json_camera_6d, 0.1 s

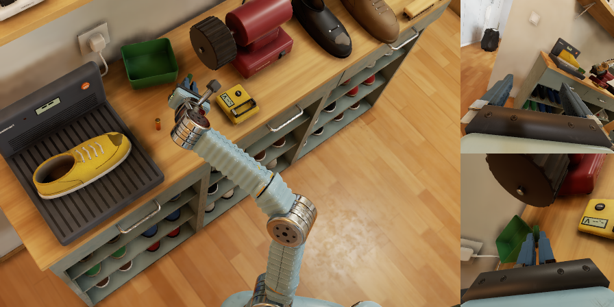R -110 -179 1387, -9 -56 83, 83 42 37, 12. L -354 637 1047, -47 -79 39, 85 -52 -3, 94. Camera 2169, 9 -41 -91
{"right": {"position": [-0.110, -0.179, 1.387], "rotation": [0.554, -0.715, -0.425, 0.828, 0.422, 0.370], "gripper": 0.012}, "left": {"position": [-0.354, 0.637, 1.047], "rotation": [-0.226, -0.323, -0.919, 0.853, -0.521, -0.026], "gripper": 0.094}}

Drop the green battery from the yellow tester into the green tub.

{"right": {"position": [-0.146, -0.204, 1.391], "rotation": [0.468, -0.743, -0.479, 0.861, 0.260, 0.438], "gripper": 0.008}, "left": {"position": [-0.353, 0.637, 1.047], "rotation": [-0.225, -0.323, -0.919, 0.853, -0.521, -0.026], "gripper": 0.094}}
